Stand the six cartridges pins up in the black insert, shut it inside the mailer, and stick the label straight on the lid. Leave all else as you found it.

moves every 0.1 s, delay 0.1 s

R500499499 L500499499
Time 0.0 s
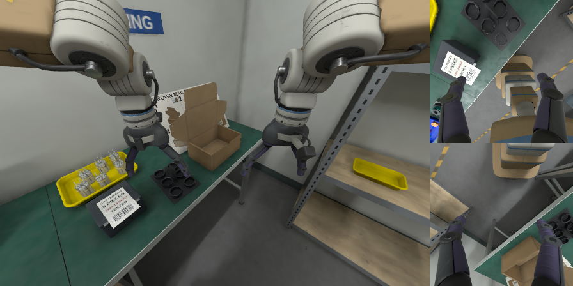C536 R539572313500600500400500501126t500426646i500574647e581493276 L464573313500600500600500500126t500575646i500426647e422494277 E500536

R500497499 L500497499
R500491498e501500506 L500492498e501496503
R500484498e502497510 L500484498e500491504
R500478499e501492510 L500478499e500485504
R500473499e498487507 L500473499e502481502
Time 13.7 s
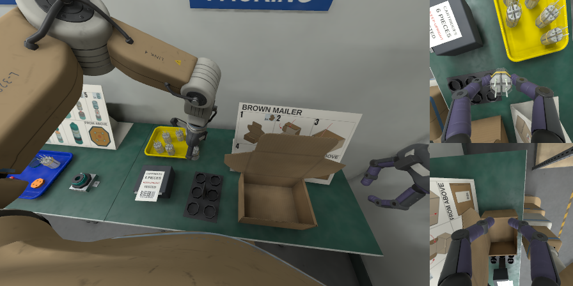C553 R596588279499600500479500402024t500479646i500520647e629502238 L483615321480598507528499596030t500523645i500477646e452518311 E512552

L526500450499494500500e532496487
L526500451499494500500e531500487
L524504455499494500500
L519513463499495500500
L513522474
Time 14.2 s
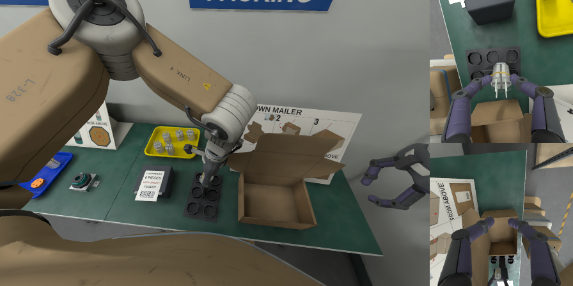C553 R596588279499600500479500402024t500479646i500520647e628501238 L495617300479598504519500598030t500523645i500477646e465518306 E512552

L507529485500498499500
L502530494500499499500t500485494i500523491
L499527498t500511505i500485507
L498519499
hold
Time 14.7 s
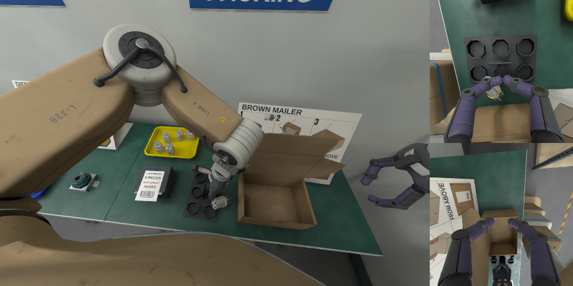C553 R596588279499600500479500402024t500479646i500520647e628501238 L498632294479598503517500599014t500517645i500487645e473530305 E512552

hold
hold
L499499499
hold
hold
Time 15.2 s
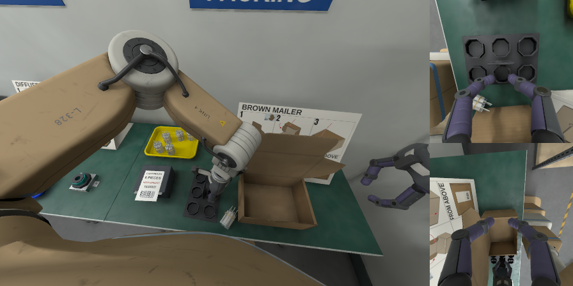C553 R596588279499600500479500402024t500479646i500520647e628501238 L498632294479598503517500599024t500520646i500480647e473531305 E512552

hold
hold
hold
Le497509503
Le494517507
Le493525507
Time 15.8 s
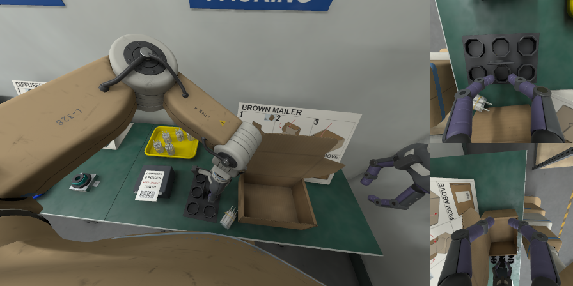C553 R596588279499600500479500402024t500479646i500520647e628501238 L498632294480598503517500599024t500520646i500480647e471534306 E512552

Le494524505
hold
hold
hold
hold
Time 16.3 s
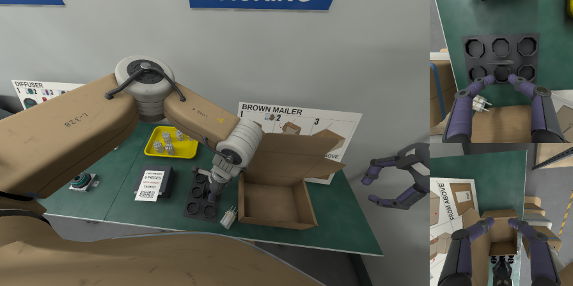C553 R596588279499600500479500402024t500479646i500520647e628501238 L498632294479598503517500599024t500520646i500480647e469540307 E512552

hold
B500493500
B501479500
B501467500
B501462500
B501469500
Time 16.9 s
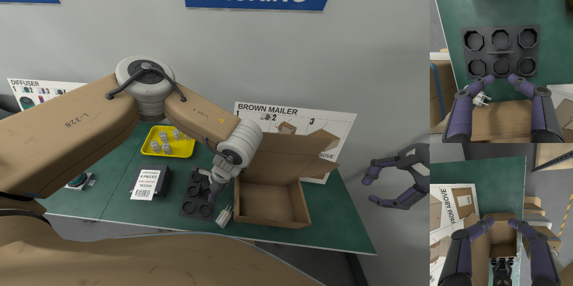C553 R597587279500600500479500402024t500479646i500520647e630501238 L499632294480598503517500599024t500520646i500480647e471539307 E512552

B501484500
hold
hold
hold
hold
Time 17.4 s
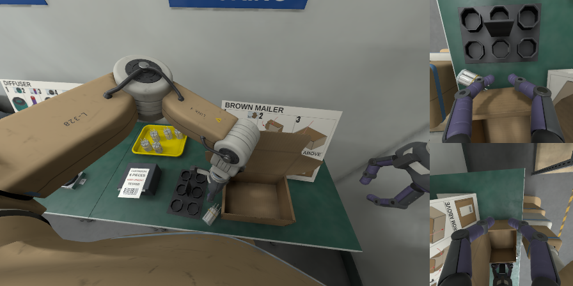C553 R595587279500600500479500402024t500479646i500520647e628501239 L498632294480598503517500599024t500520646i500480647e469539308 E512552

R502500498 L502486498500501500500t500505500i500495500e501485500
L499474498500504500500t500513500i500487500e501466498
L497471496499513499500e502456494
L497476492497524499500e502461492
L498485489496530499500e502475493
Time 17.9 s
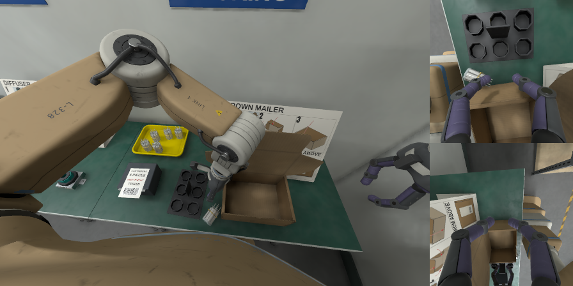C553 R596588279499600500479500402024t500479646i500520647e628501238 L498624293480598505525500597043t500531646i500471647e470528306 E512552

L499493488496533499500
L500498488496533499500
L499499489496533499500
L499499489496533498500e498500501
L499499488496533498500e497501502
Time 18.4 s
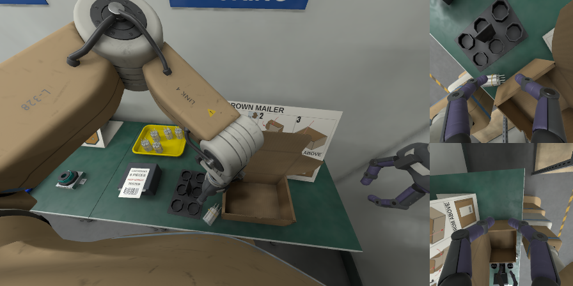C553 R596588279499600500479500402024t500479646i500520647e628501238 L498621288487599508578505563050t500533646i500467647e470520304 E512552

L499499488496533498500
R499498499 L499499488496534499500
L499499489496534499500
L499499489496533498500
L499499489496533498500
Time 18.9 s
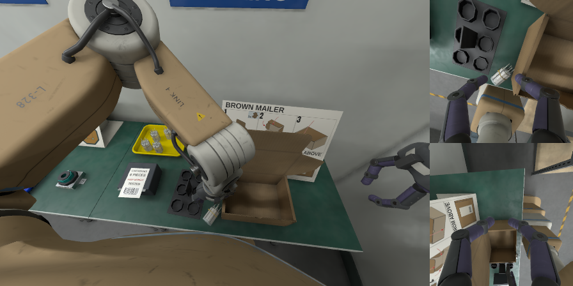C553 R596587279499600500479500402024t500479646i500520647e628501238 L499621283493599507599506513050t500533646i500467647e470520304 E512552

L499499488496534498500
L499499489496533499500
L499500489496532499500
L499508491497528499500
L499518493498521499500
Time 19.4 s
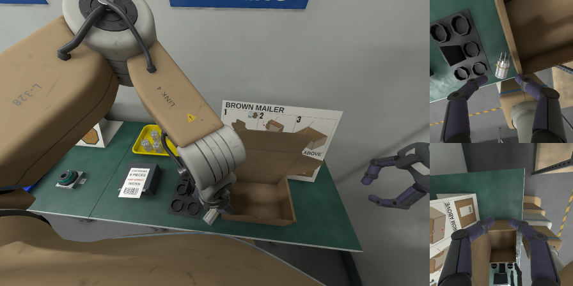C553 R596587279499600500479500402024t500479646i500520647e628501238 L499621277499600503589502455050t500533646i500467647e469519305 E512552

L499522496499513499500
L499521497499506499500
L498513498
hold
hold
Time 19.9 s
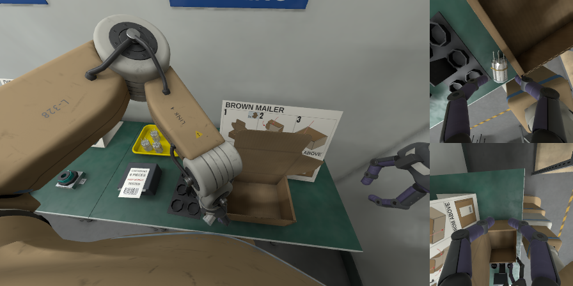C553 R596587279499600500479500402024t500479646i500520647e628501238 L499631275500600500577500437050t500533646i500467647e471527306 E512552

hold
hold
hold
L499499500
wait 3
L497508499500498500500e497517504
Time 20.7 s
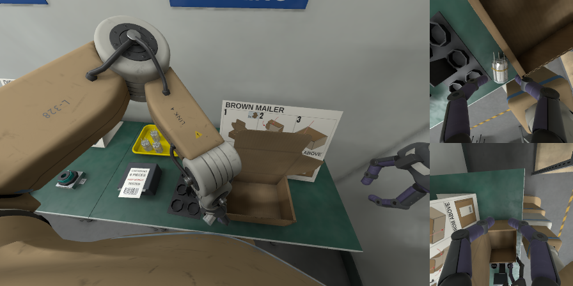C553 R596587279499600500479500402024t500479646i500520647e628501238 L499631275500600500578500437050t500533646i500467647e470527306 E512552

L496518499500497500500e495530507
Re500499501 L496524500e494536506
L497524500t500494500i500506500e495532504
L498520499t500488500i500512500e497526501
L499514499t500488500i500512500e499515500
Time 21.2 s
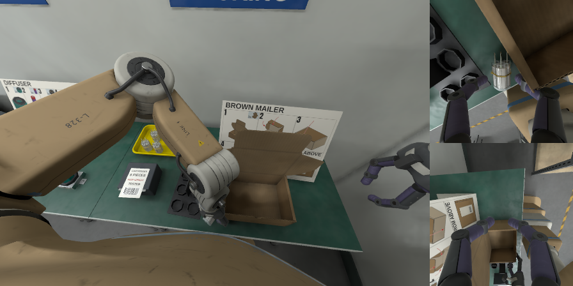C553 R596587279499600500479500402024t500479646i500520647e628501238 L498641275500600500579500439044t500530646i500469647e468542308 E512552

L499507499t500496499i500507499e499508500
L497501499t500491496i500514495e500500500
L492492498500498500500t500484494i500523491e496493503
L486484496500495500500t500482494i500524491e492490505
L478479496500486500500i500525491e486487508
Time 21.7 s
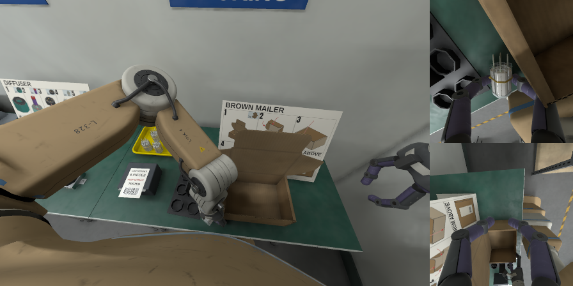C553 R596588279499600500479500402024t500479646i500520647e628501238 L496642275500600500580500440031t500524645i500476646e467542309 E512552

L473481498500477500500
L480487500500470500500
L490493500500467500500
L497497500500466501500
L500498499500465501500
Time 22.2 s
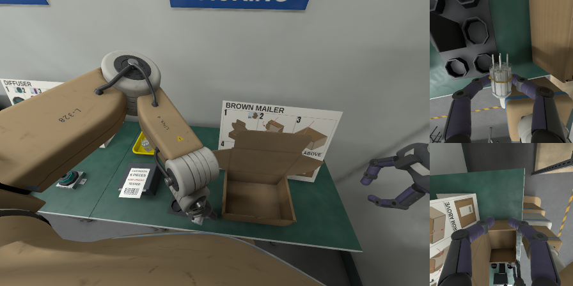C553 R596588279499600500479500402024t500479646i500520647e629501238 L488636275501600500599499483031t500524645i500476646e461540312 E512552

L501498499500464500500
L501498499500465500500
L501499500500465500500
L502499499500465500500
L505500499500465500500
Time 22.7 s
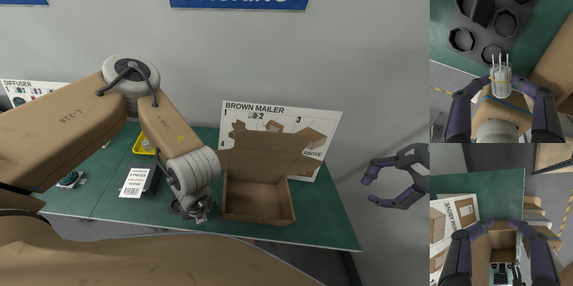C553 R596588279499600500479500402024t500479646i500520647e628501238 L489635275500600500592500539031t500524645i500476646e461541312 E512552

L507502498500466500500
L509503497501466500500e509504496
L511503497501465500500
L511503497500466500500
L510504498500469499500e507502496
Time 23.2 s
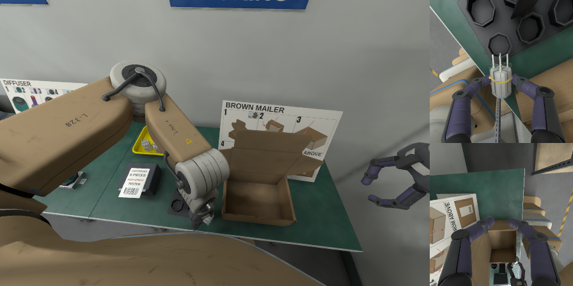C553 R596587279499600500479500402024t500479646i500520647e628501238 L493636274500600500552500585031t500524645i500476646e464543310 E512552

L508508498500477499500
L505512498500486500500
L502514498500493500500
L501512499t500487496i500519494
L499507499t500496499i500507499
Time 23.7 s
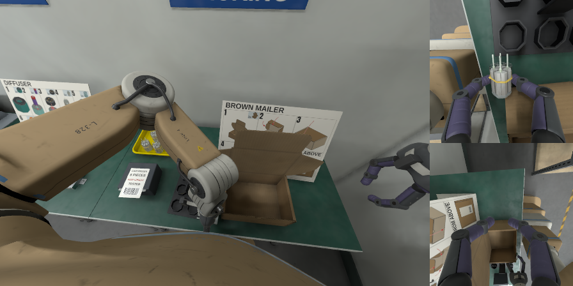C553 R596588279499600500479500402024t500479646i500520647e628501238 L497643273500600500518500598031t500524645i500476646e467548308 E512552

Lt500501500i500499500
Lt500503500i500497500
Lt500505500i500495500
Lt500506500i500494500
hold
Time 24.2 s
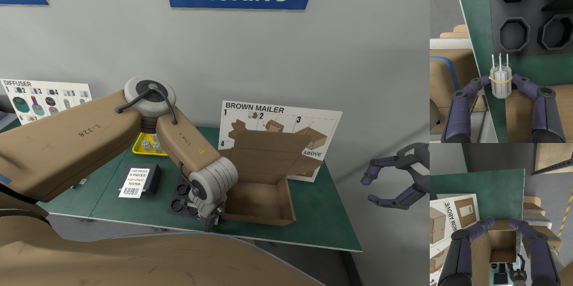C553 R596588279499600500479500402024t500479646i500520647e628501238 L497644273500600500518500598038t500527646i500473646e467549308 E512552

Lt500502500i500498500
hold
hold
L499499500500499499500
L498499500499500494500
L496499500498500488500
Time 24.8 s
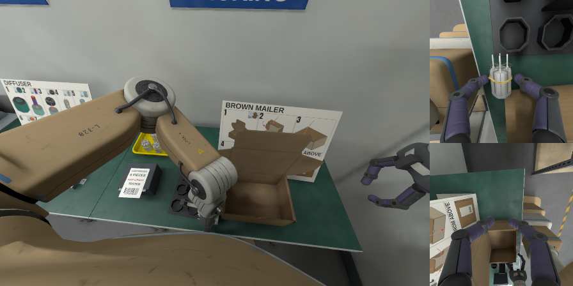C553 R596588279499600500479500402024t500479646i500520647e628501238 L497644274501600500517500598046t500531646i500469647e466549308 E512552

L494500500496500481500
L493500499495500475500
L492500499494500471500
L492500499494500469500
L493501501495500471500
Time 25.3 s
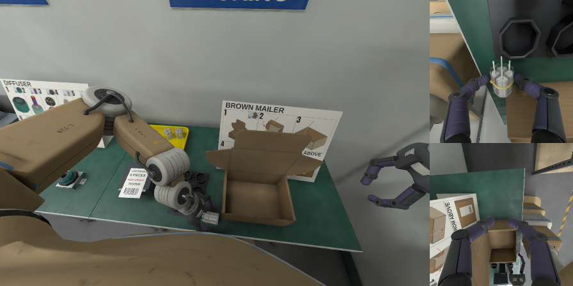C553 R596588279499600500479500402024t500479646i500520647e628501238 L496644273539592492518501598046t500531646i500469647e436558315 E512552

L493500503496499473500e412526462
L495500503497499478500
L497500502499499485500
L498500501499500492500
L499499500
